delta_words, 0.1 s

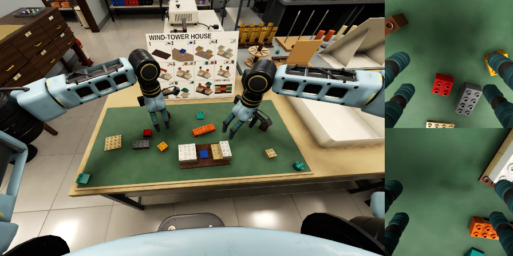R 176 444 323, -1 100 -1, -85 -1 -53, 87, tips 19 -52 131, 19 52 131, -19 52 131, -19 -52 131. L -128 432 357, 0 100 0, 37 0 -93, 74, tips 18 45 131, 19 -45 131, -19 -45 131, -19 45 131. Base. Head -4 54. Camera 532, 0 81 59, 100 0 0

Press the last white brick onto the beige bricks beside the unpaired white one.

R right 45 down 6 away 60 tipaway 1 ccw 20 open 1t500500500i500501500m500501500r500499499 L right 0t500500500i500500500m500500500r500500500 B500500500
